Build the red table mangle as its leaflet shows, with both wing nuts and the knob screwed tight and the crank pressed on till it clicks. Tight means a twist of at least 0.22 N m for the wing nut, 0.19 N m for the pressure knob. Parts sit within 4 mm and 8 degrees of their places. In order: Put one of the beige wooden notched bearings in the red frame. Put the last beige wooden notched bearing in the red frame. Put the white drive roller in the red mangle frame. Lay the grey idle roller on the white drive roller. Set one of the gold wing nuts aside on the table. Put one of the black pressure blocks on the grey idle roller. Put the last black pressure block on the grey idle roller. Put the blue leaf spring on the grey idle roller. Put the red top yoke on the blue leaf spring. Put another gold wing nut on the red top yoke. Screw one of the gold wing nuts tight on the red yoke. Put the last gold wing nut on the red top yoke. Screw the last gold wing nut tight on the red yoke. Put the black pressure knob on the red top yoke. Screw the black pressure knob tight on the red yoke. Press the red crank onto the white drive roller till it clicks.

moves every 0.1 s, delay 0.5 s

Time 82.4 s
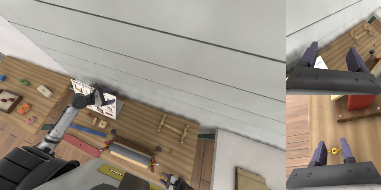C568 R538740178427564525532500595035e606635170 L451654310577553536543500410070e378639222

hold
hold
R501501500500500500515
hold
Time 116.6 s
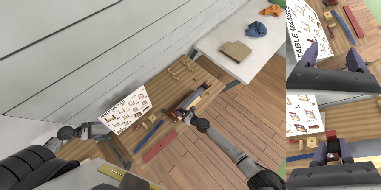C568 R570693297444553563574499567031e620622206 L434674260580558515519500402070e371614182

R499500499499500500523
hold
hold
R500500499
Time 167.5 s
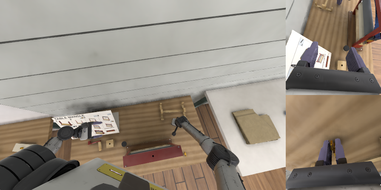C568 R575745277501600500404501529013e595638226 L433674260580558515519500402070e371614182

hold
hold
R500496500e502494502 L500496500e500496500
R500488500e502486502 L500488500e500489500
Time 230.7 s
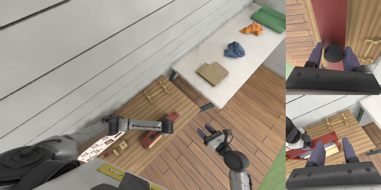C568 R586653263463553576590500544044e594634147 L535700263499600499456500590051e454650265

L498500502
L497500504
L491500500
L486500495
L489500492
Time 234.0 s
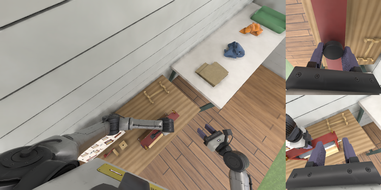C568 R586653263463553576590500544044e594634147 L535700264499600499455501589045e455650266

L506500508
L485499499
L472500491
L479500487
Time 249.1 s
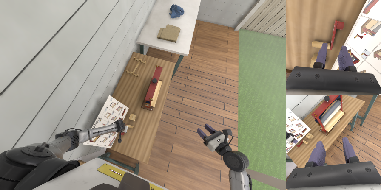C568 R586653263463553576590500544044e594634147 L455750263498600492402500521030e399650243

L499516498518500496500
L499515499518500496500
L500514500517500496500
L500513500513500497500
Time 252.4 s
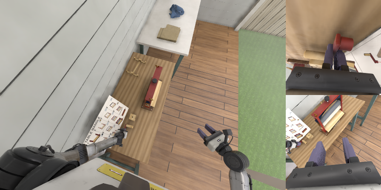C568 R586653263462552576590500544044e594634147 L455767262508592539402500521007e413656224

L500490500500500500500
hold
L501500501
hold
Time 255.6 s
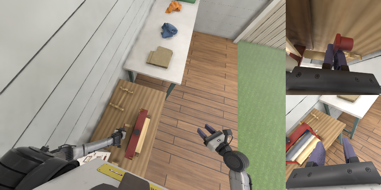C568 R586653263463552576590500544044e592634143 L455750262509591540402500521007e395650219

B562502500
B558503500
B554502500
B550501499
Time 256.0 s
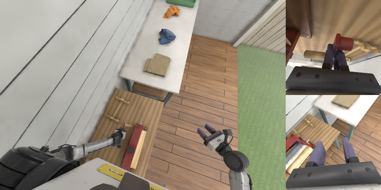C568 R586653263462552576590500544044e593634143 L454750262509591540402500521007e395650219

B545501499
B539502500
B534502500
B528501500
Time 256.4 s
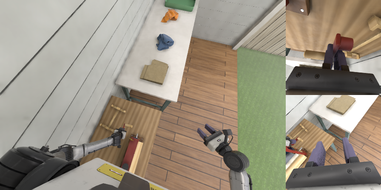C568 R586653263462552576590500544044e593634144 L454750262509591540402500521007e395650220

B523500500
B517500500
B511501500
hold
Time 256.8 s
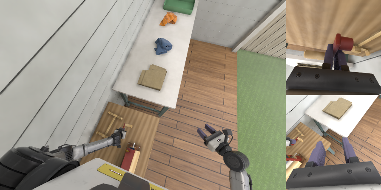C568 R586653263463552576590500544044e593634145 L455750262509591540402500521007e396650221

hold
hold
hold
hold
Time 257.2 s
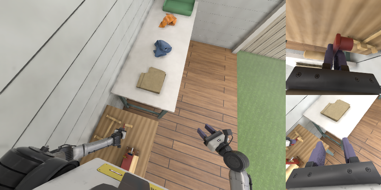C568 R586653263463552576590500544044e594634146 L455750262509591540402500521007e396650222

hold
L501500498497497500500
L502501497494494501500
L504502495490490502500
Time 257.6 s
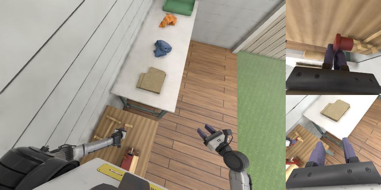C568 R586653263463553576590500544044e594634147 L455750262509591540402500521007e396650223

L506503494488488502500
L506503492486487501500
L506503492486486500500
L507502491486486500500
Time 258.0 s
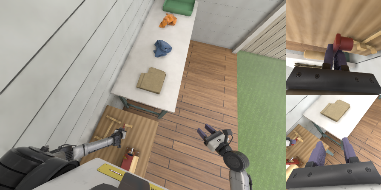C568 R586653263463553576590500544044e594634147 L455750261508592537402501518007e396650223

L508502490485487499500
L508502490485487498500
L508501491486487498500
L510501490486486497500
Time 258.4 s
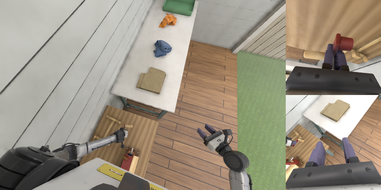C568 R586653263463553576590500544044e594634147 L457751259501598521400500501007e400652224

L509501490486486496500
L508501490486487495500
L509501490487487495500
L510501490487487494500
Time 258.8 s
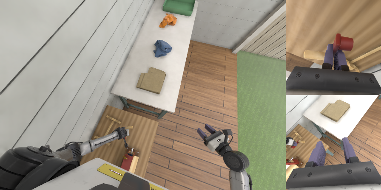C568 R586653263463552576590500544044e594634147 L460752255500600500402500481007e404653226

L511501491487487494500
L510501492487487493500e505501503
L511500492488486492500
L510500492489486492500
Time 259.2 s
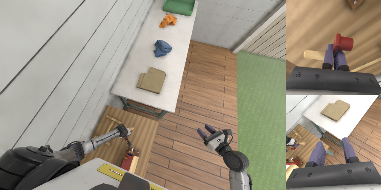C568 R586653263463553576590500544044e594634147 L464753251509598480408501462007e407655226

L510500491489486491500
L511500492489487490500
L511500492489487490500
L511500493490487490500
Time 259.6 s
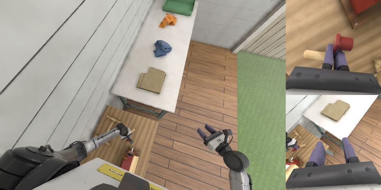C568 R586653263463553576590500544044e594634147 L469753247523591466417500445007e410656227

L511500492491487489500
L510500493491486489500
L510500493492486488500
L511499493493487488500
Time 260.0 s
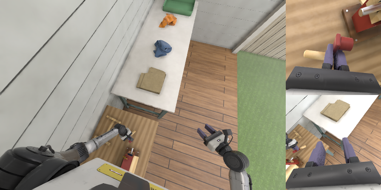C568 R586653263463553576590500544044e594634147 L473753243543580458429500429007e412656225

L511499493493487488500
L510499495493487487500
L509500496494488488500
L507500496496490490500
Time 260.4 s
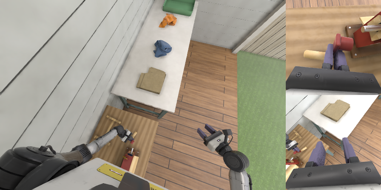C568 R586653263463553576590500544044e594634147 L478754240563566459445500416007e417657223

L505499497498493493500
L503499499499496496500
L501500500
hold
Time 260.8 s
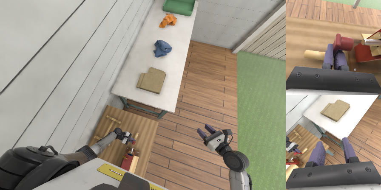C568 R586653263463553576590500544044e594634147 L482753238581549467462500408007e423658222

hold
L499500497498502501500
L498501494496505501500
L498501492493507502500
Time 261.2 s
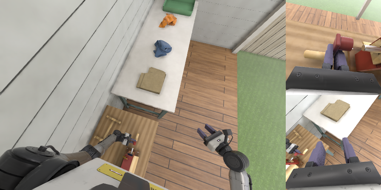C568 R586653263463553576590500544044e594634147 L484753237587540473471500404007e428659223

L498502490492509503500
L498502489492510503500
L497502489492509503500
L498501492493507503500
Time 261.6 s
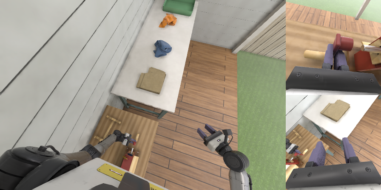C568 R586653263463553576590500544044e594634147 L484753236587541471469498405007e428659223

L498501494495505502500
L499500494498503501500
L498500494
L497498496
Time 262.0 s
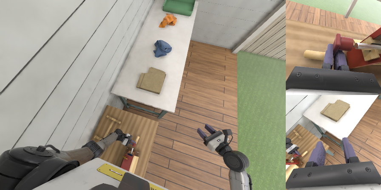C568 R586653263463553576590500544044e594634147 L483754232581539456457486411007e430659228

L496497499
L496496500
L496495500500499499500
L496495502504495497500
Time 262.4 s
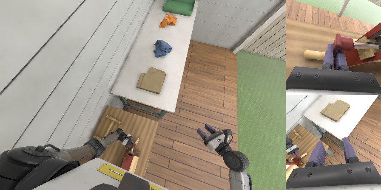C568 R586653263463552576590500544044e594634147 L483754229576539448452480414007e432659231

L496496503509490495500
L496496504512487495500
L497496503512487495500
L498497500507492496500
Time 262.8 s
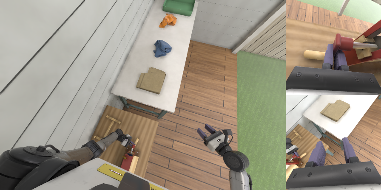C568 R586653263463553576590500544044e594634147 L482754228576540449453481414007e430659228

L499499497
hold
hold
hold
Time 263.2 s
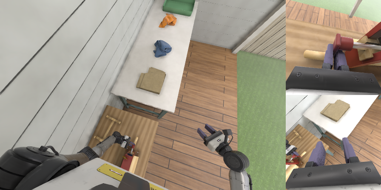C568 R586653263463553576590500544044e594634147 L481753230584542467466495406007e426658220

L499499496
L498500493
L497500491
L497500493
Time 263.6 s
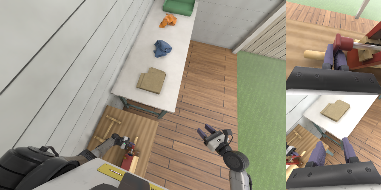C568 R586653263463553576590500544044e594634147 L481753230587541473470500405007e426658217

L498499495501500500500
L498499494
L498500492
L497500490
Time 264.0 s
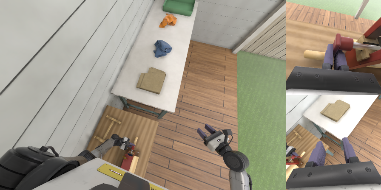C568 R586653263463553576590500544044e594634147 L481753228587541473470500405007e426658216

L496500488
L495500486
L495500485
hold
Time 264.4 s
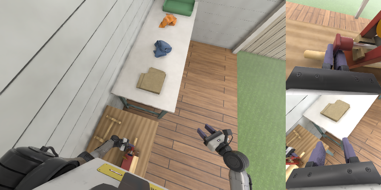C568 R586653263463552576590500544044e594634147 L480753226587542473470500405007e425657214

hold
L497499491
L498499495
L500499499
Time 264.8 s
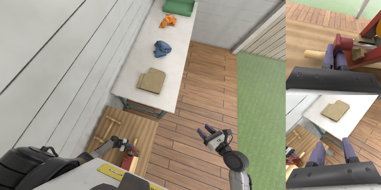C568 R586653264463552577590500544044e594634147 L480753226587542474471500404007e425657213

L501499503
L501499504
hold
hold
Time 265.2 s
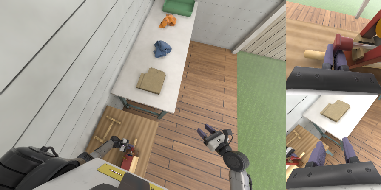C568 R586653264463552576590500544044e594634147 L480753226587542474471500404007e425657213

L501499503500500499523
hold
hold
hold
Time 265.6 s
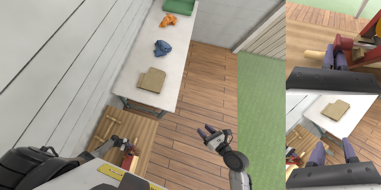C568 R586653263463553576590500544044e594634147 L480753226587542473470500405007e425657215

hold
hold
L495498503
L486493507
L475487512500500501500
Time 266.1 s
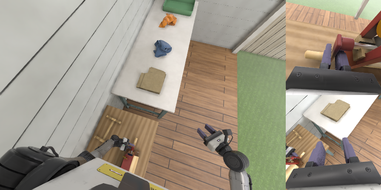C568 R586653263463553576590500544044e594634147 L480753227587541473470500405018e425657215

L467480517e461491490
L468473523500500502500
L474465527501500503500
L482461528502500504500
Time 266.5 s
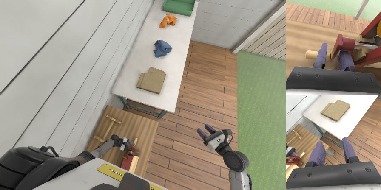C568 R586653263463553576590500544044e594634147 L480753227587541473470500405030e425657215

L486461528502500504500
L488466525501499504500
L491474519501499503500
L495483511
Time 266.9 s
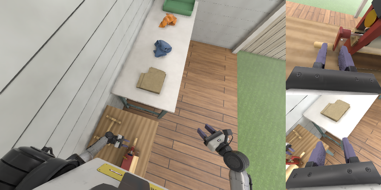C568 R586653263462552576590500544044e594634147 L468745234586543473470500405030e410654211

L498493505500500500500
hold
hold
L500500500
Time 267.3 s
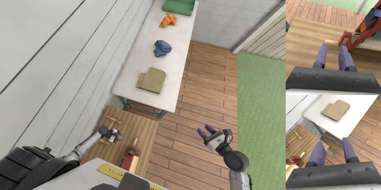C568 R586653263462552576590500544044e594634147 L461729245583549474470500405030e396647208

hold
hold
hold
hold
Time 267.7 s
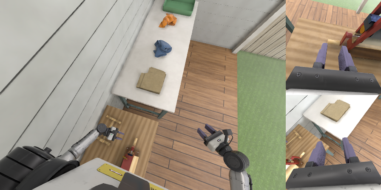C568 R586653263463553576590500544044e594634147 L459725248582550474470500405030e392646208

hold
hold
hold
hold
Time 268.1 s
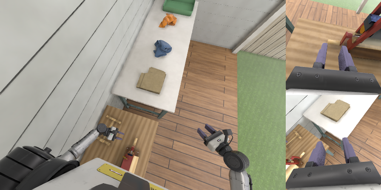C568 R586653263463553576590500544044e594634147 L459725248583550474470500405030e392646208

hold
hold
hold
hold
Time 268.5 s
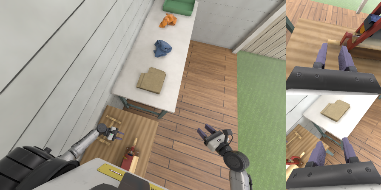C568 R586653263463553576590500544044e594634147 L459725248583550474470500405030e392646208

done
